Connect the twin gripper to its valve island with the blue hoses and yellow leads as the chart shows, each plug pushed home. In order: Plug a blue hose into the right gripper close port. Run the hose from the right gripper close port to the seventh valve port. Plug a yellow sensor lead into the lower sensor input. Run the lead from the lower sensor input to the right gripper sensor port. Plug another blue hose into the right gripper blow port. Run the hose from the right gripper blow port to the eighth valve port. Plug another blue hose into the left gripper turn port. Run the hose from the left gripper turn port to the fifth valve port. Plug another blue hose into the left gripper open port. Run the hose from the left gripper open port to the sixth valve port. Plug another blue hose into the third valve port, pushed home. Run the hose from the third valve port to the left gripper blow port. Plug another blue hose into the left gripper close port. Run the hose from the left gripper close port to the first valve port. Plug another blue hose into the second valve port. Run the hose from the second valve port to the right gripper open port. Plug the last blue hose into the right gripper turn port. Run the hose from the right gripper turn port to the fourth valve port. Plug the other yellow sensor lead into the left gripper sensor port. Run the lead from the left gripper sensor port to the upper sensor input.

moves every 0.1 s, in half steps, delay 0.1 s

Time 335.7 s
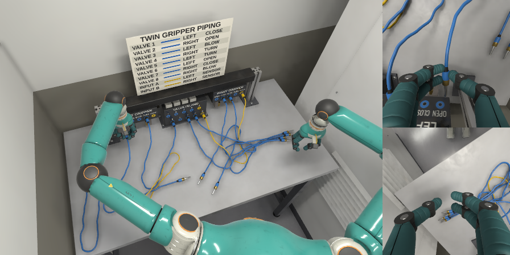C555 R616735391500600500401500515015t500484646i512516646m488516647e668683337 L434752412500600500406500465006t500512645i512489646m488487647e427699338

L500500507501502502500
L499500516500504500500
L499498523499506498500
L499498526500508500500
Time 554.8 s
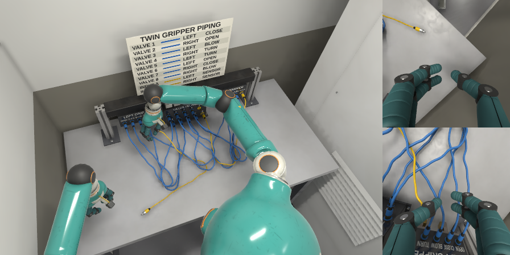C555 R462747403491599490442486420015t500484646i512516647m488516647e535713427 L427735328500600500444500417015t500517646i512484646m488485647e430688255

R495520376505424497500e444488466
R496520377505424497500e441488461
R496518377506426498500e435498453
R498520376504428499500e432508445
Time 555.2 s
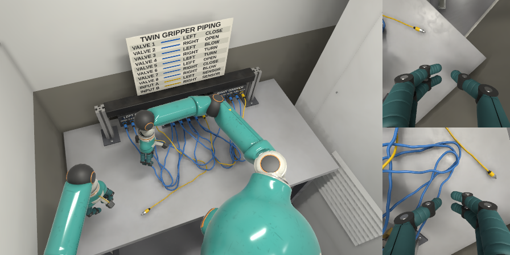C555 R461751380498600491487491401015t500484646i512516647m488516647e526711421 L427735328500600500444500417015t500517646i512484646m488485647e430688255

R498524379504430499500e437510442
R498546391506434501500
R499568405504440502500t500496500i500503500m500503500
R500578427502452503500t500494500i500505500m500505500
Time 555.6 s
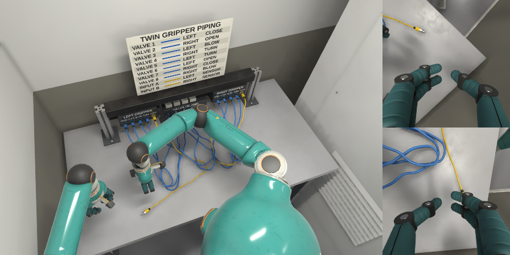C555 R461759351502600497544497410015t500483646i512516647m488516647e509716406 L427735328500600500444500417015t500517646i512484646m488485647e430688255

R499576444502462503500
R499564464502476503500
R499548478502488503500
R499524491501496502500
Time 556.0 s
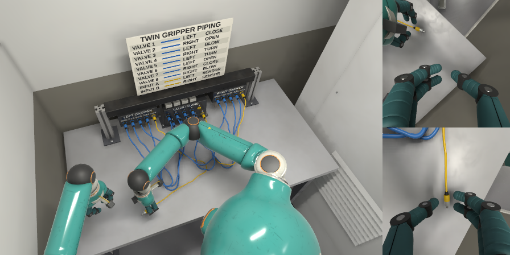C555 R461773341501600500564499423025t500478646i512521647m488520647e506722401 L427735328500600500444500417015t500517646i512484646m488485647e430688255

R500508497
hold
hold
R494506502500502500500t500501500i500499500m500499500
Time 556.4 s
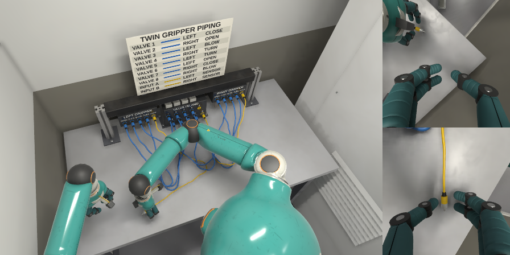C555 R461776340500600500566500425026t500478646i512521647m488521647e506724400 L427735328500600500444500417015t500517646i512484646m488485647e430688255

R490512503500506500500t500505499i500496499m500496499
R492520503t500503500i500497500m500497500
R498526501t500505499i500496499m500496499
R500526500t500500501i500499500m500499500
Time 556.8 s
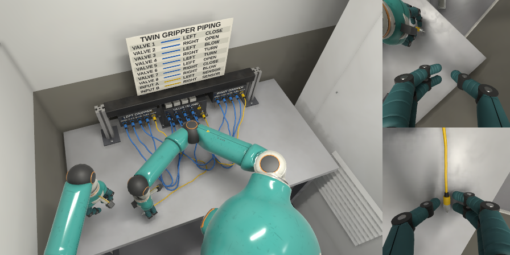C555 R459780340500600500564500423020t500481645i512518647m488518647e505725399 L427735328500600500444500417015t500517646i512484646m488485647e430688255

R500520500t500499500m500501500
R500510500i500501500
hold
Rt500504501i500496501m500497501
R500508500t500503501
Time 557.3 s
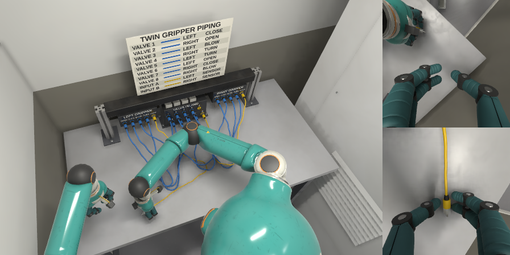C555 R459782340500600500564500423018t500482645i512517646m488517646e506727399 L427735328500600500444500417015t500517646i512484646m488485647e430688255

Rt500504500i500496500m500496500
Rt500505500i500494500m500495500
Rt500505500i500494500m500495500
Rt500502500i500495500m500500501
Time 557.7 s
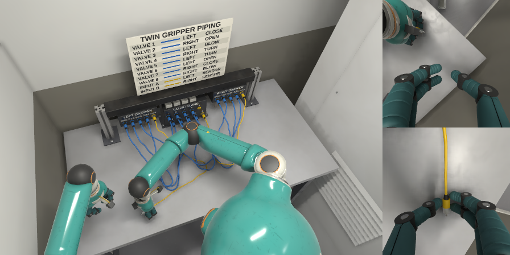C555 R459782340500600500564500423011t500485645i512513647m488514646e506727399 L427735328500600500444500417015t500517646i512484646m488485647e430688255

Rt500503499i500498499m500498499
Rt500508497i500495498m500495498
Rt500513494i500492496m500491496
Rt500514494i500490496m500490496
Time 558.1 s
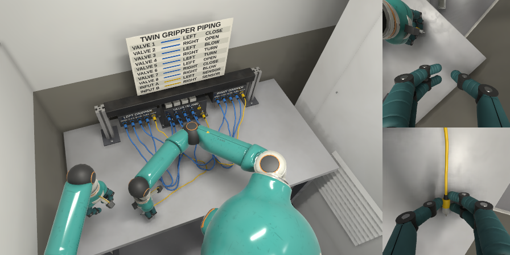C555 R459782340499600500564501423008t500486646i512511647m488513647e506727399 L427735328500600500444500417015t500517646i512484646m488485647e430688255

hold
Rt500514494i500489496m500489496
R501506502
R501504502
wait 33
R501500502
R501496502
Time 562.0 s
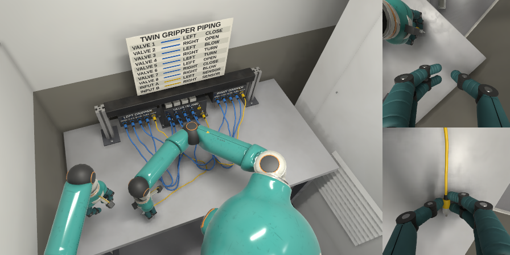C555 R459782340500600500564500423006t500487645i512510646m488512646e506727399 L427735328500600500444500417015t500517646i512484646m488485647e430688255

R500490500
R500482500
R503470505498502504500
R508458514496506505500
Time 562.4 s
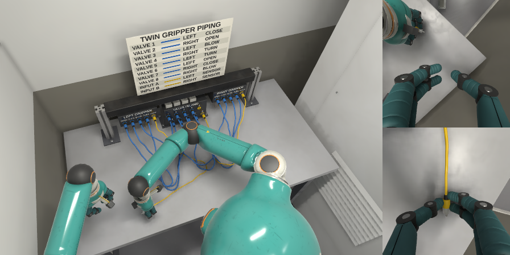C555 R459779340500600500564500423006t500487645i512510647m488512646e506725400 L427735328500600500444500417015t500517646i512484646m488485647e430688255

R522454538491516511500e538478554
R536460561487526516500
R544470576489534515500
R546480582494538512500
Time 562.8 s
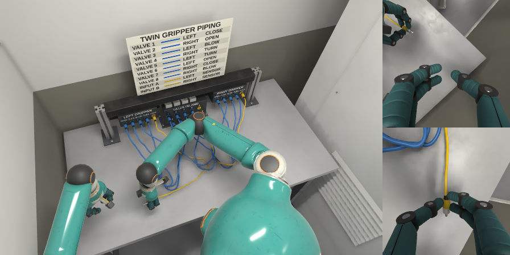C555 R463771347491599495555500416006t500487645i512510647m488512646e514722410 L427735328500600500444500417015t500517646i512484646m488485647e430688255

R545484581495542511500
R547484580497546510500
R548484581499548508500
R546486582499550508500
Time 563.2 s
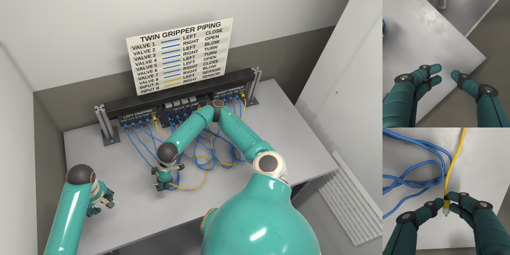C555 R473767365480598495526500403006t500487645i512510647m488512646e533722425 L427735328500600500444500417015t500517646i512484646m488485647e430688255

R545486581500552510500
R547486580501554509500
R547486580501556509500
R544486579504556509500
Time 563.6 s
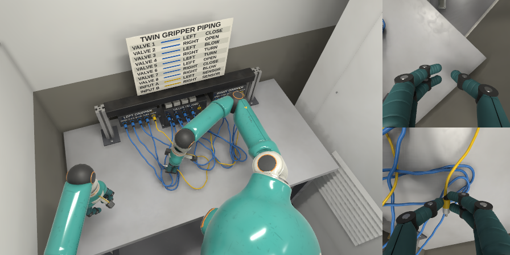C555 R483763383473596503487500401006t500487645i512510647m488512646e553718433 L427735328500600500444500417015t500517646i512484646m488485647e430688255

R544484579506556508500
R544484579506556508500
R545484581506556508500
R544486579507554507500e562464498
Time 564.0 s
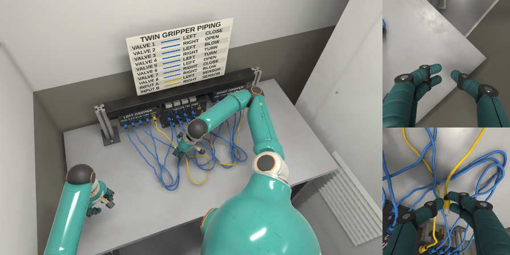C555 R494760403471593520443500418006t500487645i512510647m488512646e574711436 L427735328500600500444500417015t500517646i512484646m488485647e430688255

R544486579507552507500
R544484579509550506500
R543484582509548506500
R542486580511546505500
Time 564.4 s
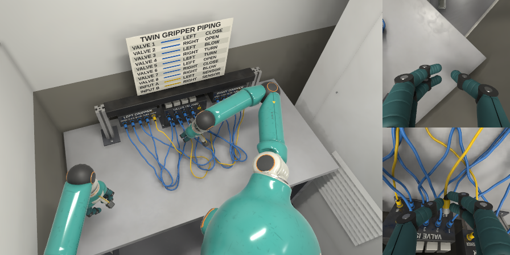C555 R503757419476591534418500442006t500488645i512510647m488512646e583705435 L427735328500600500444500417015t500517646i512484646m488485647e430688255

R544486579510542503500
R544486579510536503500
R546488575508532501500
R544494569503526500500
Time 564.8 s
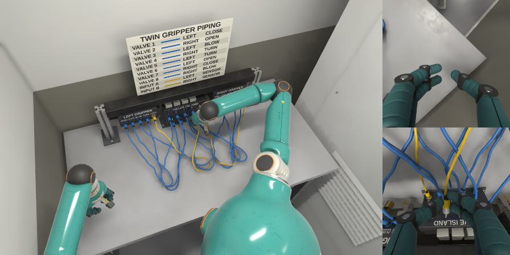C555 R512754437485588546404500470006t500488645i512510647m488512646e593700432 L427735328500600500444500417015t500517646i512484646m488485647e430688255

R531504557497514500500
R517514544490504497500
R505518524479496495500
R497516507470490492500
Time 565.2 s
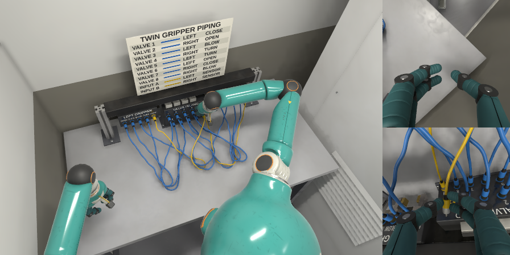C555 R520755450492590544402500482006t500488645i512510647m488512646e599697429 L427735328500600500444500417015t500517646i512484646m488485647e430688255

R494516499463486489500
R492520499459484490500
R493520500456484490500
R493516500457484488500
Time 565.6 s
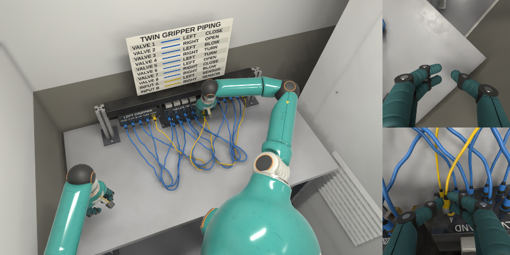C555 R519759450495598520404501473006t500488645i512510647m488512646e597699431 L427735328500600500444500417015t500517646i512484646m488485647e430688255

R496508501473490492500
R499504498
hold
hold
